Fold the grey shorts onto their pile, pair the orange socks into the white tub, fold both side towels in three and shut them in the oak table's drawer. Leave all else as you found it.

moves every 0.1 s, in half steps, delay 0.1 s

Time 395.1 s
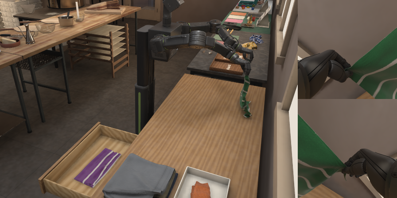C529 R660669636524587456577456454000t514535606i519543606m504540604r489538602l477540592e571612629 L686669690540590482419544537000t513468603i518461605m504465604r490461603l476460591e637630783

R463534516e502508496 L465534517502500503500
R465534517502500503500e502506496 L464532515
R464534515 L464532515
R463534516501500502500 L463534516501502502500
R461536517503498501500 L461536517502502503500
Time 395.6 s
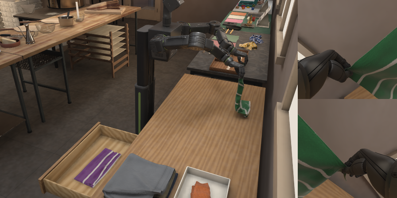C529 R652677640522587457578457454000t514535606i519543606m504540604r489538602l477540592e570613628 L677677694539591482418542538000t513468603i518461605m504465604r490461603l476460591e637633786

R461536517504498502500 L461536517502504503500
R461536517504496502500 L461534517
R460534516e498512494 L461536517501504502500
R461534517504496502500e499512496 L461536517
R461534517e499512496 L462536519502504503500
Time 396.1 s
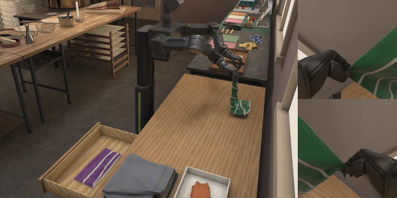C529 R644686643522588459579459455000t514535606i519543606m504540604r489538602l477540592e569617625 L669686698537591483418541540000t513468603i518461605m504465604r490461603l476460591e636638789

R461536517504496502500e501512497 L462534519
R460536516e504506502 L461534517
R461534514503496501500e507502507 L461534517499502503500
R460534516504498502500e511496512 L461536517499504503500
R461534517504496502500e514494517 L461536517502504503500
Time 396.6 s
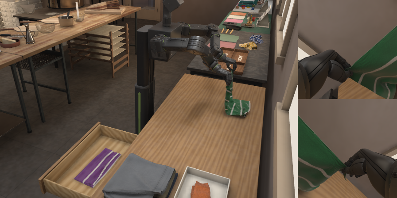C529 R636694647523590462581461456000t514535606i519543606m504540605r489538602l477540592e570618625 L661694702535592483418539542000t513468603i518461605m504465604r490461603l476460591e635642792

R461534517e516492520 L461536517502504503500
R461534517504496502500e515494519 L461534517502504503500
R461534517506496501500e512502514 L462534519501506504500
R461534517507494503500e506510505 L462534519501508504500
R461534517507492503500e501516494 L462534519500510507500
